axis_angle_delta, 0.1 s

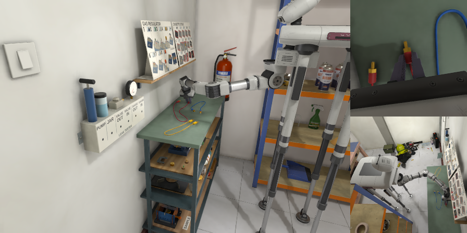R 828 -170 815, 1 -50 -86, -100 0 -1, 15. Base. Camera 232 1455 1392, 37 -85 -38, -91 -41 1

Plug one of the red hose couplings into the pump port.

position: -0.1 -0.1 0.1; rotation: 0.00 0.00 1.00 0.5; gripper: 0.0
